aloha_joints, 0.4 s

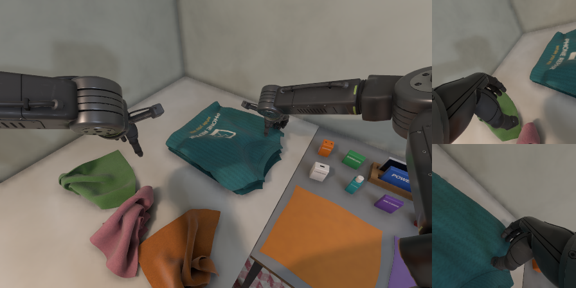R joints 102 42 -125 86 61 -68 104, 615 -312 869, 0 0 -100, 68 -73 0, 41, tips 13 12 105, 18 66 105, 3 66 105, -10 67 102, -23 69 92. L joints 126 34 -121 122 71 -71 109, 497 105 1002, 3 -8 -100, -95 -30 0, 53, tips 13 -7 104, 18 -73 105, 3 -72 105, -10 -72 102, -23 -74 91. Torso joints 673. Base. Head -12 46. Camera 133 -17 1344, 68 -14 -72, -20 -98 0
[2.193, 0.594, -2.112, 2.122, 1.246, -1.234, 1.908, 0.66, 0.013, -0.007, 0.104, 0.018, -0.073, 0.105, 0.003, -0.072, 0.105, -0.010, -0.072, 0.102, -0.023, -0.074, 0.091, 1.783, 0.725, -2.178, 1.509, 1.067, -1.181, 1.811, 0.51, 0.013, 0.012, 0.105, 0.018, 0.066, 0.105, 0.003, 0.066, 0.105, -0.010, 0.067, 0.102, -0.023, 0.069, 0.092, 0.673, 0.000, 0.000, 0.000, -0.201, 0.799]

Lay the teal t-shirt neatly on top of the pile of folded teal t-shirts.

[2.193, 0.594, -2.112, 2.122, 1.246, -1.234, 1.908, 0.66, 0.013, -0.007, 0.104, 0.018, -0.073, 0.105, 0.003, -0.072, 0.105, -0.010, -0.072, 0.102, -0.023, -0.074, 0.092, 1.765, 0.721, -2.179, 1.506, 1.054, -1.173, 1.826, 0.51, 0.013, 0.012, 0.105, 0.018, 0.066, 0.105, 0.003, 0.066, 0.105, -0.010, 0.067, 0.102, -0.023, 0.070, 0.092, 0.673, 0.000, 0.000, 0.000, -0.201, 0.799]
